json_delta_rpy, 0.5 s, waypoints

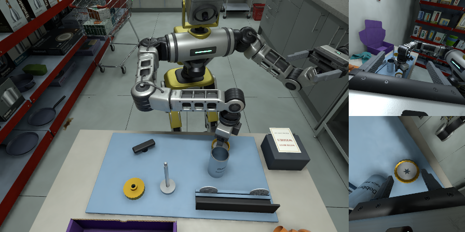R 456 -16 51, -1 -2 -100, -76 65 0, 74. L 436 207 331, 6 -100 -7, -100 -6 -3, 110. Base. Camera 873 -277 660, -69 13 -71, 20 98 -2

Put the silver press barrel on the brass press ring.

{"right": {"position": {"x": 4.4, "y": -43.9, "z": 65.7}, "rotation": {"roll": 0.1, "pitch": -0.1, "yaw": -11.1}, "grip": 0.70}, "base": {"forward": -0.5, "left": 0.0, "turn_left": 0.0}}
